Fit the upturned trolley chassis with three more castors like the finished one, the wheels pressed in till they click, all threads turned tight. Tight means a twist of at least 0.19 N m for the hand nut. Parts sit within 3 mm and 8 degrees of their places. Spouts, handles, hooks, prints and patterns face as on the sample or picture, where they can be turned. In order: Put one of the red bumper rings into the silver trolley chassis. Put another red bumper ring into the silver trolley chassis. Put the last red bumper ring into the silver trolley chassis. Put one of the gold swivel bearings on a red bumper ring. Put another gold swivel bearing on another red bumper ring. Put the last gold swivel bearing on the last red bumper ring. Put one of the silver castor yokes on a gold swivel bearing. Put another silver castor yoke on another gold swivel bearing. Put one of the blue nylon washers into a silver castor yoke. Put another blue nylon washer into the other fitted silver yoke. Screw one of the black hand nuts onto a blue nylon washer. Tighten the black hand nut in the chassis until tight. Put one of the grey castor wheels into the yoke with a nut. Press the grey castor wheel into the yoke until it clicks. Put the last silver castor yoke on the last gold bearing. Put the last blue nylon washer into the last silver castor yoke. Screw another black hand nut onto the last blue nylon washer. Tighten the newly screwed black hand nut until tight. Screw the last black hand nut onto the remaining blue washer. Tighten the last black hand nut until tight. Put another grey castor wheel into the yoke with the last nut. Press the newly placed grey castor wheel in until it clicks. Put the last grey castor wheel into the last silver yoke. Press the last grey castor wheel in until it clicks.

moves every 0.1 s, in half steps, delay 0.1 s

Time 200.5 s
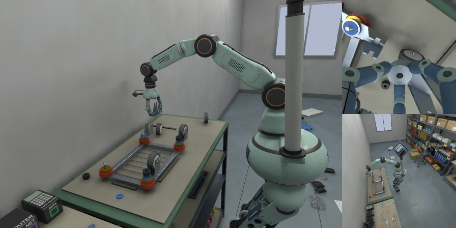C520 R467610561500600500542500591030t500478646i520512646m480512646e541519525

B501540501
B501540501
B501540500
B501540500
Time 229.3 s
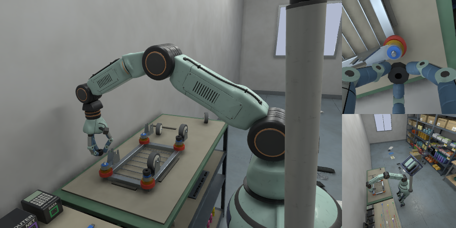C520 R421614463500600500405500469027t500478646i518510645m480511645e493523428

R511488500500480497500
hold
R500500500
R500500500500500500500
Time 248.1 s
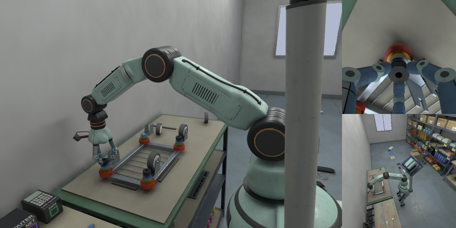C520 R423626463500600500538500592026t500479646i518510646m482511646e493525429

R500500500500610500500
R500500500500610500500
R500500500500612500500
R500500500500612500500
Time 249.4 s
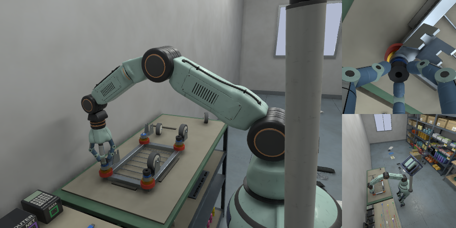C520 R423625463500600500597500477029t500477646i519511647m480511647e493525429

R500492500501436501500
R500496500500402500500
R500498500499386499500i502501500m499501500
R500500500500384500500t500499500
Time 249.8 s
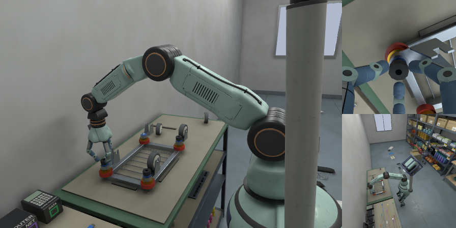C520 R423624463500600500595500532034t500475646i521513647m478513647e493524429

R500500500499382501500
R500500500500382500500
R500500500500382500500
R500500500500382500500
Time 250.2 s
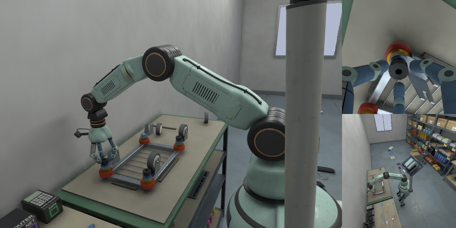C520 R423624463500600500536500593036t500474646i523513647m478513647e493524429

R500500500499382501500
R500500500499382501500
R500500500500382500500
R500500500500382500500
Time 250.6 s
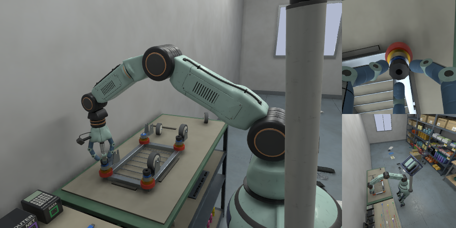C520 R423624463499600500450500587036t500474646i523513647m478513647e493524429

R500500500500382500500
R500500500500382500500
R500500500500382500500
R500500500500380500500
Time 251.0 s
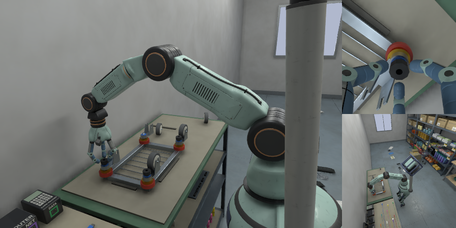C520 R423624463500600500401500516036t500474646i523513647m478513647e493524429

R500500500500382500500
R500500500500382500500
R500500500500380500500
R500500500500382500500
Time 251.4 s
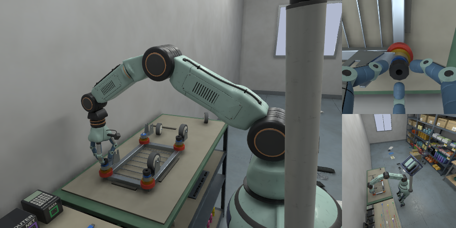C520 R423624463500600500425500434036t500474646i523513647m478513647e493524429

R500500500500382500500
R500500500500382500500
R500500500500382500500
R500502500500382500500
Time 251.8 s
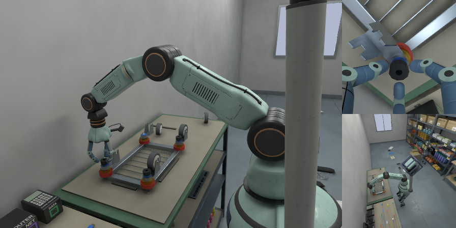C520 R423624463500600500504500400036t500474646i523513647m478513647e493524429

R500506500499382501500
R500510500499388501500
R500508500500430500500
hold
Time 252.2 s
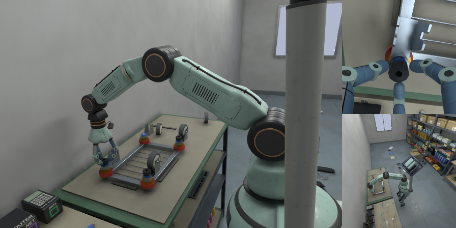C520 R423625463500600500576500435036t500474646i523513647m478513647e493525429

hold
hold
R500500500500504500500t500504500i496497500m505497500
R500500500500506500500
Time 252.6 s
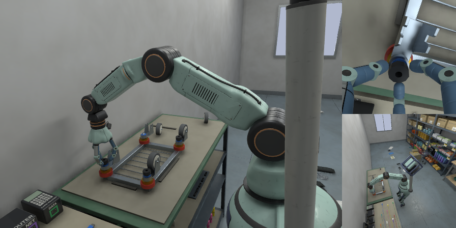C520 R423626463500600500578500438036t500474646i522513647m478513647e493525429

R500500500500506500500t500504501i496497500m505497500
Rt500499500i495497500m501499499
R500500500500504500500t500503498i496498498m505497497
R500500500500512500500t500508496i490495495m511493494
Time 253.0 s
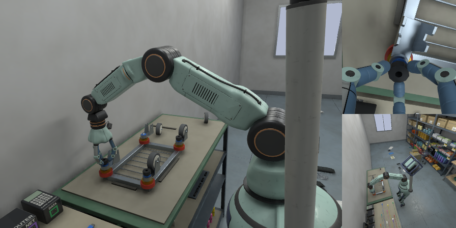C520 R423626463500600500576500435030t500476647i519511647m480512647e493525429

R499500501500550500500t500509496i490494494m512493494
R499500501500588500500t500508497i490495495
R500500500500608500500m510492495
R501500501500610500500t500508497i487495494m511490494
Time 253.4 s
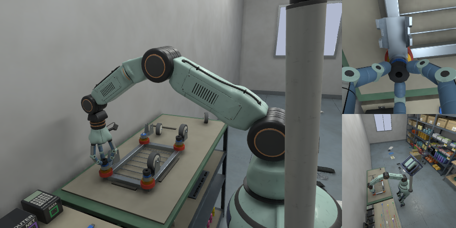C520 R423626463500600500540500408027t500478646i519510646m482512646e493525429

R501498501501612499500t500509497i486494494m513490494
R500498500501610499500t500511496i485493493m514489493
R500500500500612500500t500510496m515489492
R501500501500610500500
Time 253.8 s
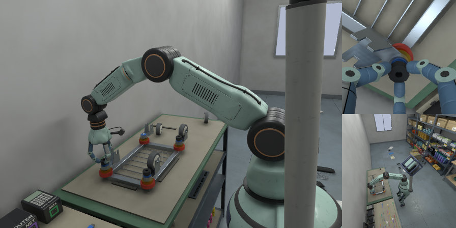C520 R423626463500600500459500409027t500479646i519510646m482511646e493525429

R501500501500610500500
R500500500500610500500
R501500501500610500500
R501500501500610500500
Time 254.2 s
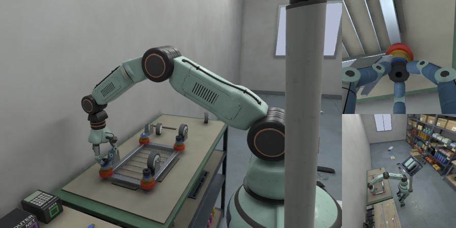C520 R423626463499600500405500469026t500479646i519510646m483511646e493525429

R500500500500610500500i484494493m513489493
R500500500499610499500
R500500500499612499500
R500500500500612500500
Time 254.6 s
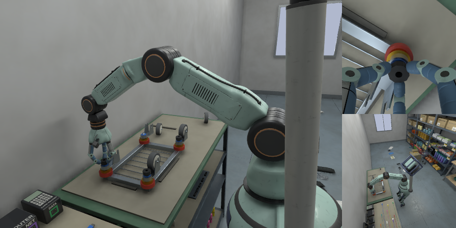C520 R423626463500600500412500548026t500479646i519510646m482511646e493525429

R501500499501612499500
R501500499500610500500
R500500500500612500500
R500498500500612500500
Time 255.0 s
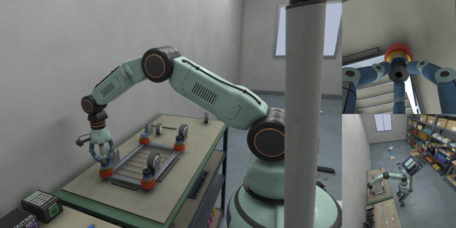C520 R423626463500600500477500597026t500479646i518510646m482511646e493525429

R500500500500610500500
R500500500500612500500
R500500500500612500500
R500500500501610499500
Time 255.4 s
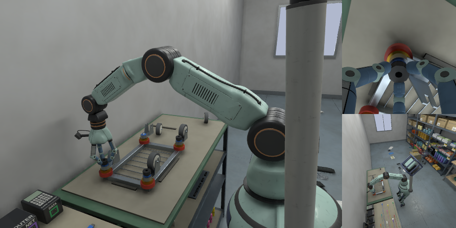C520 R423626463500600500556500583026t500479646i518510646m482511646e493525429

R500500500501610499500
R500500500500610500500
R500500500500610500500
R500500500500602500500
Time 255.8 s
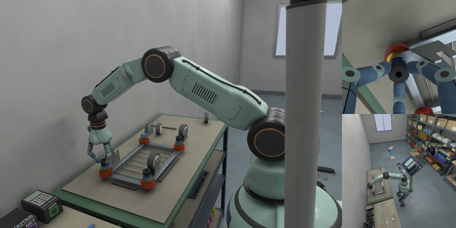C520 R423626463500600500599500515026t500479646i518510646m482511647e493525429

R500500500500566500500
R500498500500524500500
Ri485494493m514488493
hold
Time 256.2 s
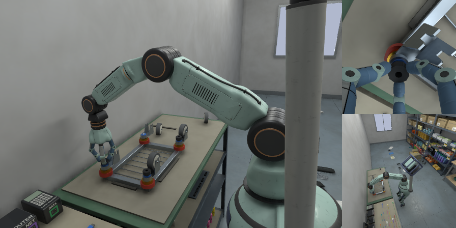C520 R423626463500600499597500476026t500479646i518510646m482511647e493525429

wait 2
Rt500506498i492497497m507494497
R500496500t500501500i499500500m501500500
R500492500500490500500t500498500i502501500m498501500
R500488500500472500500t500496500i503502500m497501500
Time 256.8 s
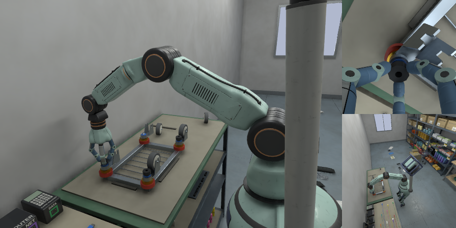C520 R423626463500600499597500476028t500478646i519511647m481511647e493525429

R500490500501438501500m498501499
R500496500501406501500t500499500i502501500m497502500
R500500500500392500500i502501500m498501500
R500500500500390500500t500499500m499501500
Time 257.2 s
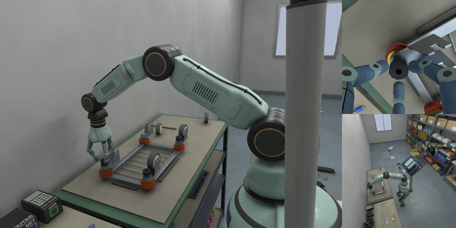C520 R423624463499600500598501520035t500474646i521512647m478512647e493524429

R500500500500386500500t500499500
R500500500500388500500
R500500500500388500500
R500500500500388500500
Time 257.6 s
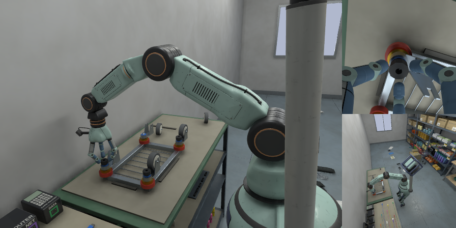C520 R423624463500600500551500586037t500474646i523513647m477513647e493524429

R500500500500388500500
R500500500500388500500
R500500500500388500500
R500500500499388499500
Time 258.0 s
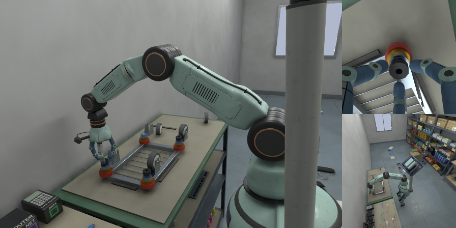C520 R423624463500600500470499595037t500474646i523513647m477513647e493524429

R500500500499388499500
R500500500500388500500
R500500500499388501500
R500500500499388501500
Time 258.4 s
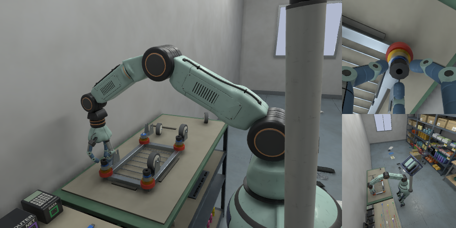C520 R423624463500600500409500542037t500474646i523513647m477513647e493524429

R499500501500388500500
R500500500500388500500
R500500500500388500500
R500500500500388500500
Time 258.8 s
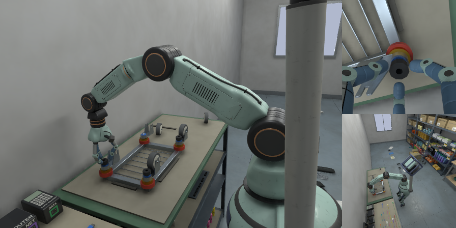C520 R423624463500600500408500461037t500474646i523513647m477513647e493524429

R500500500500388500500
R500502500500388500500
R500506500500388500500
R500510500500396500500
